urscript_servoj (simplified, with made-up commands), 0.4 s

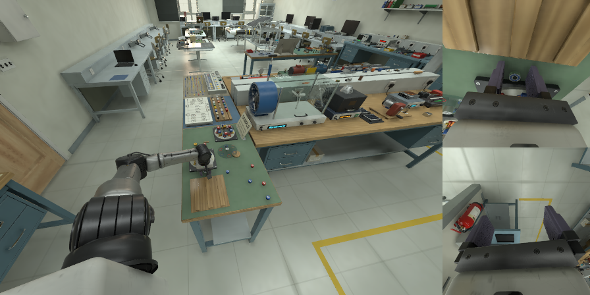R joints 10 112 3 107 115 -96 17, 363 -514 479, 0 0 -100, 0 100 0, 94. L joints -26 57 15 93 59 -77 72, 291 613 11, 1 0 -100, -98 21 0, 42. Torso joints 464. Base. Head 69 45. Camera 189 76 753, 25 67 -70, 93 -36 0
right: servoj([0.1691, 1.9556, 0.0607, 1.8654, 2.0049, -1.6772, 0.2960])
right: rq_move(0)
left: servoj([-0.4600, 1.0018, 0.2556, 1.6145, 1.0383, -1.3461, 1.2532])
left: rq_move(142)
set_torso([0.464])
set_base([0.000, 0.000, 0.0000])
set_head([1.2061, 0.7779])

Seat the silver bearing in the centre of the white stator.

left: servoj([-0.4548, 0.9990, 0.2491, 1.6083, 1.0359, -1.3420, 1.2509])
left: rq_move(251)
set_base([0.000, 0.000, 0.0001])
